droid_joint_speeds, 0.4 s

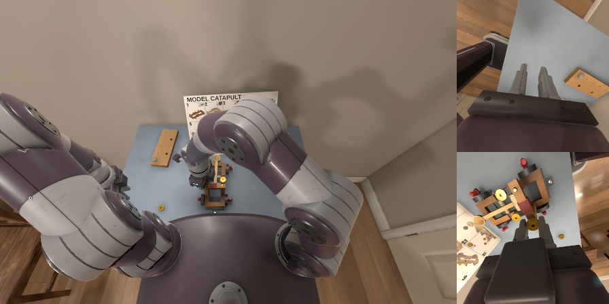R joints -51 20 32 99 0 30 155, 288 94 145, -1 -1 -100, -97 25 1, 25. L joints 46 -2 41 118 1 24 -124, 240 374 171, 0 -1 -100, 97 22 0, 26. Torso joints 746. Base. Head 0 57. Camera 10 2 808, 54 0 -84, 0 -100 0

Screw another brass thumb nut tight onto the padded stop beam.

[0.00, 0.00, 0.00, 0.00, -0.01, 0.01, 0.28, 1.00, 0.00, 0.00, 0.00, 0.00, 0.00, 0.00, 0.00, 0.72, 0.000, 0.000, 0.000, 0.000, 0.00, 0.00]
